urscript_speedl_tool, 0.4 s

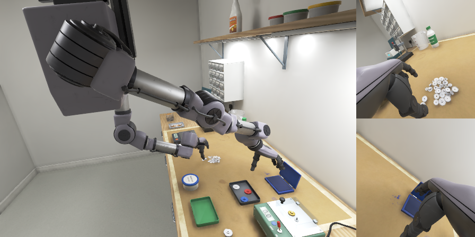R 349 561 763, 0 100 0, 99 0 14, 96, tips 15 -12 123, 26 105 124, 5 106 125, -16 106 122, -40 102 103. L 99 599 999, 22 96 18, -31 25 -92, 49, tips 15 -4 124, 25 -93 126, 5 -44 75, -11 -40 66, -27 -38 60. Base. Camera 1545, -3 35 94, 99 10 0

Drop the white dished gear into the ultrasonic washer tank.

speedl(in_tool([0.000, 0.000, 0.000, 0.00, 0.00, 0.00]), a=5) # right
rq_move(0) # right
set_thumb([0.000, 0.000, 0.000]) # right
set_index([0.000, 0.000, 0.000]) # right
set_middle([0.000, 0.000, 0.000]) # right
set_ring([0.000, 0.000, 0.000]) # right
set_little([0.000, 0.000, 0.000]) # right
speedl(in_tool([-0.001, 0.007, 0.017, -0.21, -0.20, -0.66]), a=5) # left
rq_move(188) # left
set_thumb([0.001, -0.035, -0.028]) # left
set_index([-0.001, 0.034, -0.039]) # left
set_middle([0.000, 0.000, 0.000]) # left
set_ring([0.000, 0.000, 0.000]) # left
set_little([0.000, 0.000, 0.000]) # left
set_base([0.000, 0.000, 0.000])
